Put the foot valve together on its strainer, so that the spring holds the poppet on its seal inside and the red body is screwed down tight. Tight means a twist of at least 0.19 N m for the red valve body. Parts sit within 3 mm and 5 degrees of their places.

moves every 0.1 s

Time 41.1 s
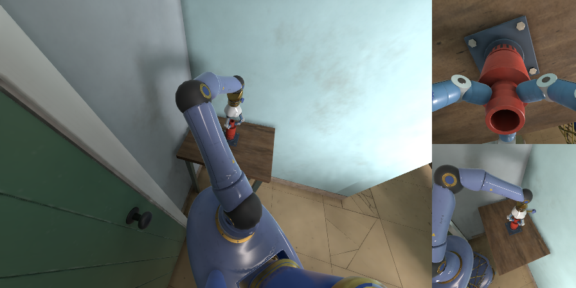C554 R524650397500600500540499408028t500478632i520510633m483513633e487558332

R499501500500477500500t500498500i501501500m498501500e503497499
R500501500500456500500t500494500i504503500m495502500
R501501500500445500500t500490501i509506500m490504501
R500501500500444500500t500488506i514509507m486506508
R500502500500444500500t500484514i512508512m485507513
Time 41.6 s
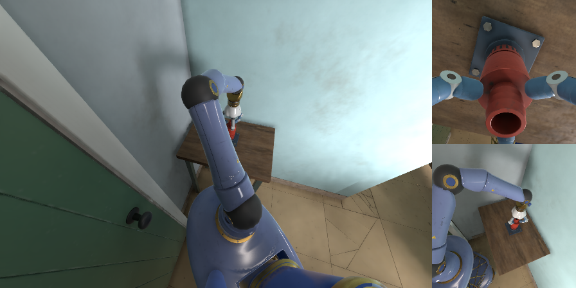C554 R524651397500600500592499461048t500468634i529516635m473517635e492554331

R500502500500444500500i509505511
R501501500500444501500i504502506m494502506
R501501499500444501500
R500501499500445500500
R500501500500444500500e512495499
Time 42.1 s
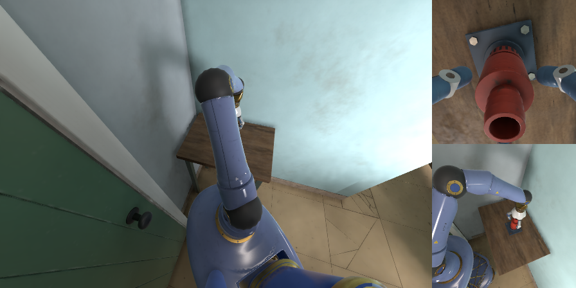C554 R524652397500600500580500560072t500457646i538522646m462522646e501549330

R500502500500444500500
R500502500500444500500
R500501500500443500500
R500501500500444500500
R500501500500444500500
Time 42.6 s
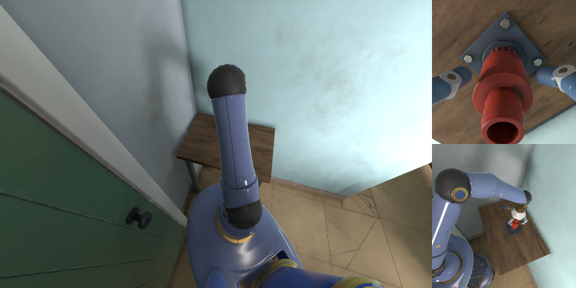C554 R524653397500600500488500599072t500456646i538522646m462522646e509547330

R500501500500444500500
R500502500500444500500
R501502500500444500500
R500501499500445500500
R500501499500444500500
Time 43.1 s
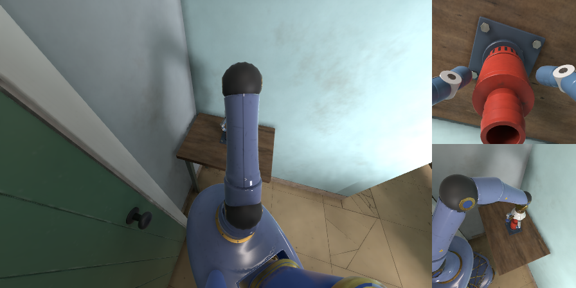C554 R524654397500600500408500540072t500456646i538522646m462522646e518546330

R500502500500444500500
R500502501500445500500
R500501500500445500500e511501500
R500501499500444500500
R500502499500445500500
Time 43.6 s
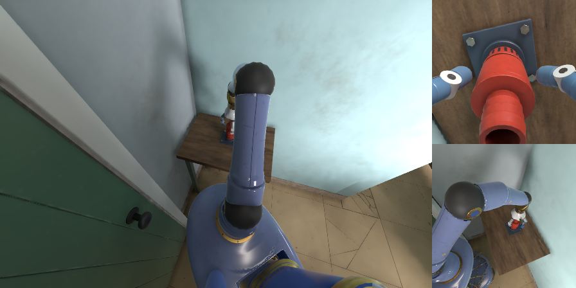C554 R524655397500600500420500440072t500456646i538522646m462522646e525546331

R501502500501448500500
R500501500501468500500
R500500500500488500500
hold
hold
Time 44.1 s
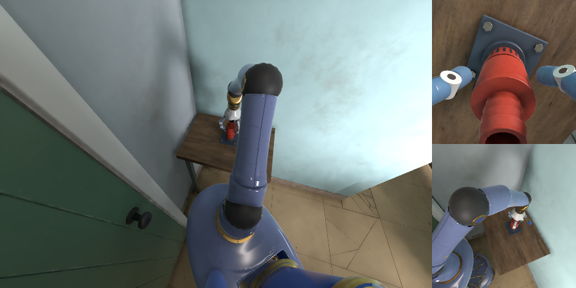C554 R524655397500600500459500409072t500456646i538522646m462522646e529547331

Rt500503497i497499497m503498497
Rt500505494i495497494m505497494
R500500500500501500500t500505494
Rt500504494i496498494m503498494
R500500500500501500500t500504495i496498494m503498494
